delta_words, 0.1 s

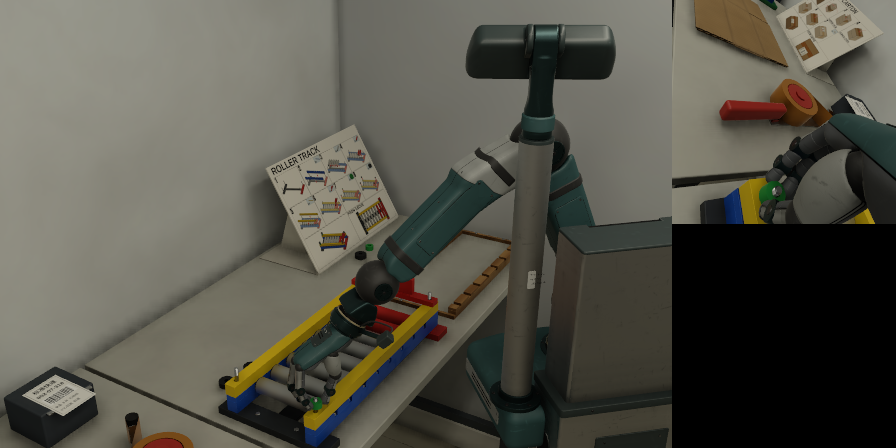R -55 854 1145, -1 100 -4, -98 -2 -21, 14, tips 15 32 124, 24 61 126, 6 61 125. Base. Camera 955, -1 41 91, 100 2 0

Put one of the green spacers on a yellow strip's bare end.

R left 3 down 2 near 3 tipaway 0 close 14t501511497i498492497m500496498 B500500500
